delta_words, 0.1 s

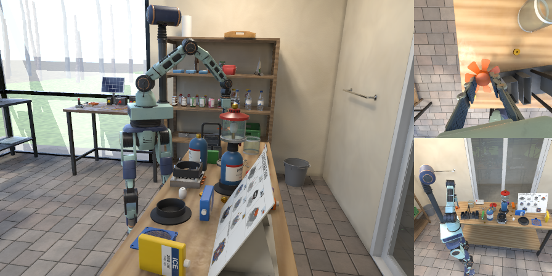R 136 433 1982, 1 100 0, 11 0 -99, 37. Base. Camera 573, 1 26 97, 100 -3 0

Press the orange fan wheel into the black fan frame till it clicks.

R left 10 up 44 near 28 cw 2 tipleft 1 close 13
